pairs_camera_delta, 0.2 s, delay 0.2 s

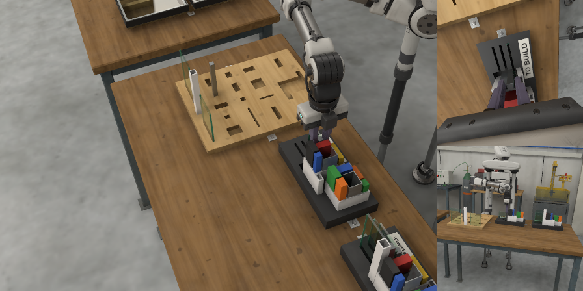R 250 -17 1303, 8 67 74, 94 -30 17, 21. Base. Camera 1071, -8 -66 -74

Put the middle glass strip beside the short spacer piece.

position x=-6 y=-19 z=-18 rotation rx=+0.0 ry=+0.1 rz=-0.1 grip=+1 | base forward=+0 left=+0 turn_left=+0.0
